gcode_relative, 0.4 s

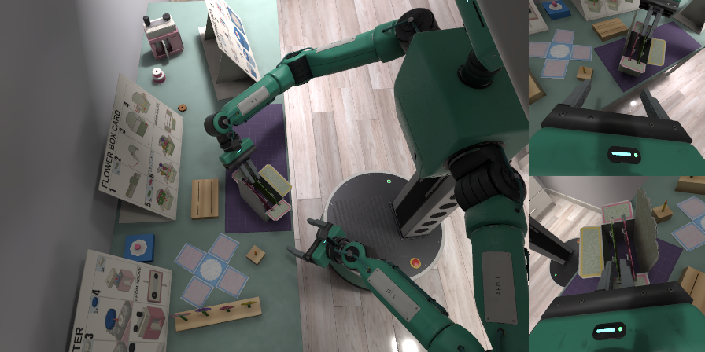R 594 -17 892, -42 62 -66, 83 56 0, 13. L 482 214 938, 56 -56 -61, -71 -71 0, 94. Base. Camera 612 540 1989, -4 -45 -89, -99 14 -2

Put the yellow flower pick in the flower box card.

T1 G91 G1 X11.4 Y-15.5 Z29.8 A0.0 B0.0 C0.0 S13.3
T2 G91 G1 X39.9 Y46.1 Z17.7 A0.6 B0.7 C14.3 S68.0
